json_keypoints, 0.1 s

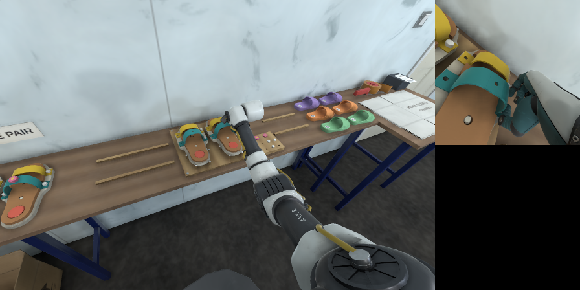R 647 -468 31, 11 -12 -99, 98 -16 13, 8, tips 18 31 103, 17 65 108, 6 43 74, -10 41 66, -21 39 59. Base. Head -30 40. Camera 105 -42 584, 60 -38 -70, -49 -87 5
{"arm": {"points": [633.7, -453.6, 149.4, 632.9, -465.9, 29.3, 660.1, -470.4, 32.7], "thumb": [17.7, 31.5, 102.6], "index": [17.4, 65.2, 108.0], "middle": [6.1, 43.2, 74.1], "ring": [-10.1, 40.8, 65.9], "little": [-21.0, 38.7, 59.2]}, "base": [0.0, 0.0, 0.000], "head": [-0.518, 0.698]}

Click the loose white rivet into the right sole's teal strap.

{"arm": {"points": [634.0, -453.2, 131.3, 629.8, -465.0, 10.8, 662.3, -470.5, 14.8], "thumb": [17.7, 25.4, 110.7], "index": [17.6, 65.7, 107.5], "middle": [6.1, 43.4, 74.4], "ring": [-10.1, 40.7, 66.0], "little": [-21.5, 39.1, 58.5]}, "base": [0.1, -0.1, 0.000], "head": [-0.515, 0.699]}
